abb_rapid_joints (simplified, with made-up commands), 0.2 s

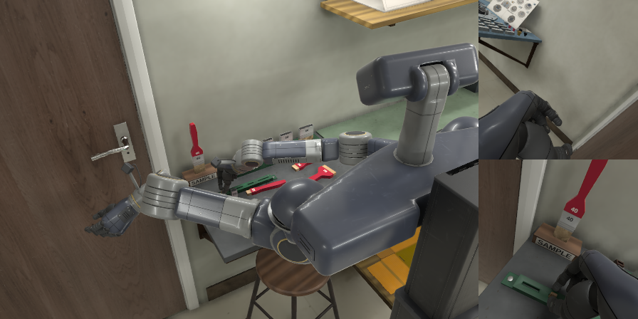R joints -16 72 -75 44 38 -58 73, 617 184 36, 0 26 -97, 100 -1 0, 2, tips 15 34 125, 16 59 126, 6 43 75, -10 40 66, -22 39 59. L joints 43 93 -131 57 49 -82 -164, 577 607 119, 58 68 -44, 77 -63 4, 18, tips 15 -24 125, 16 -70 126, 6 -44 74, -10 -40 66, -21 -39 59. Torso joints 521. Base. Camera -401 527 959, 74 -30 -60, -42 -90 -7
T_ROB_R: MoveAbsJ [-16.1,71.8,-75.3,43.8,38.0,-57.6,73.1], v10, fine, tool0;
T_ROB_R: g_MoveTo 2.3;
T_ROB_R: Set_thumb [14.9,34.1,124.6];
T_ROB_R: Set_index [15.6,59.3,125.7];
T_ROB_R: Set_middle [6.3,43.5,74.7];
T_ROB_R: Set_ring [-9.6,40.4,65.9];
T_ROB_R: Set_little [-21.6,39.5,59.4];
T_ROB_L: MoveAbsJ [43.2,92.7,-130.7,56.9,49.1,-82.5,-163.5], v10, fine, tool0;
T_ROB_L: g_MoveTo 17.7;
T_ROB_L: Set_thumb [15.5,-24.0,124.7];
T_ROB_L: Set_index [15.5,-69.7,125.7];
T_ROB_L: Set_middle [6.3,-43.6,73.7];
T_ROB_L: Set_ring [-9.9,-40.4,65.6];
T_ROB_L: Set_little [-21.2,-38.9,59.3];
Set_torso [521.2];
Set_base [0.0,0.0,0.0];

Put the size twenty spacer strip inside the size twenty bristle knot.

T_ROB_R: MoveAbsJ [-16.2,71.6,-75.3,43.7,37.8,-57.4,73.3], v20, fine, tool0;
T_ROB_R: g_MoveTo 0.0;
T_ROB_R: Set_thumb [14.9,39.1,124.6];
T_ROB_R: Set_index [16.6,53.4,125.7];
T_ROB_R: Set_middle [6.3,43.4,74.7];
T_ROB_R: Set_ring [-9.7,40.6,65.8];
T_ROB_R: Set_little [-21.8,39.6,58.9];
T_ROB_L: g_MoveTo 17.5;
T_ROB_L: Set_thumb [15.6,-23.8,124.7];
T_ROB_L: Set_index [15.4,-69.4,125.6];
T_ROB_L: Set_middle [6.2,-43.7,73.9];
T_ROB_L: Set_ring [-9.9,-40.5,65.5];
T_ROB_L: Set_little [-20.8,-38.9,59.3];
